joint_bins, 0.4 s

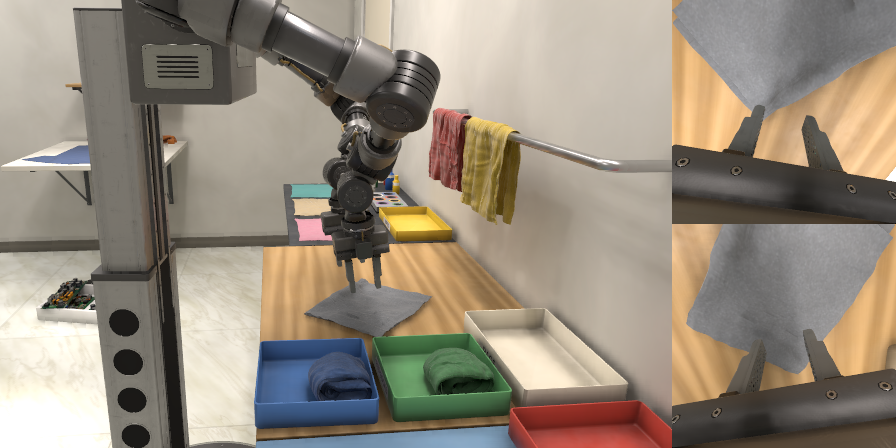R joints 69 3 -126 95 -51 -31 81, 379 -46 81, 12 7 -99, 98 14 13, 44. L joints 55 19 -106 103 -66 -45 87, 354 113 81, 13 -4 -99, -98 -15 -13, 44. Torso joints 941. Base. Camera 300 -1165 537, 1 96 -28, 100 -1 1

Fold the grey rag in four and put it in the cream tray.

129 131 132 104 136 158 59 111 122 119 135 119 118 129 179 112 128 128 128 128
